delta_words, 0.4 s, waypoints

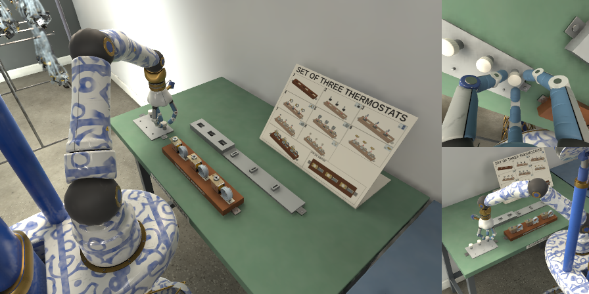R -236 665 943, -1 100 1, 61 1 -80, 30, tips 0 -23 146, 20 11 146, -20 11 146. Base. Camera 1559, -1 65 76, 100 2 0

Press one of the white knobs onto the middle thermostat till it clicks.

R left 1 down 2 close 3t500503501i498499501m502499501 B500500500
